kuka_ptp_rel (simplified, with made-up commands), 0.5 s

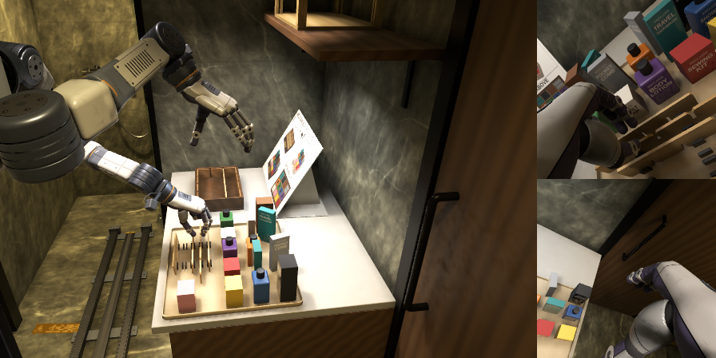R joints 92 4 -79 84 -126 93 -104, 587 90 447, 0 0 -100, 100 0 0, 96, tips 15 -12 123, 21 106 124, 4 106 125, -13 107 122, -28 104 102. L joints -5 34 -25 110 -7 -59 54, 470 266 81, 13 4 -99, -97 -22 -14, 13, tips 15 -33 125, 23 -61 125, 6 -61 125, -10 -40 66, -21 -39 59. Torso joints 906. Base. Camera 743 -685 772, -6 88 -47, 100 8 1

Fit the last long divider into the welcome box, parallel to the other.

R: PTP_REL {A1 -0.01, A2 0.09, A3 0.02, A4 0.06, A5 0.02, A6 -0.02, A7 -0.02}
L: PTP_REL {A1 -0.09, A2 -0.22, A3 0.02, A4 -0.20, A5 -0.21, A6 0.38, A7 0.19}
L: GRIP(8.5)
L: SET_thumb({thumb_x 0.5, thumb_y -6.7, thumb_z -1.6})
L: SET_index({index_x 0.1, index_y 2.3, index_z -0.4})
L: SET_middle({middle_x 0.0, middle_y 1.8, middle_z -0.6})
L: SET_ring({ring_x 0.0, ring_y 0.0, ring_z -1.0})
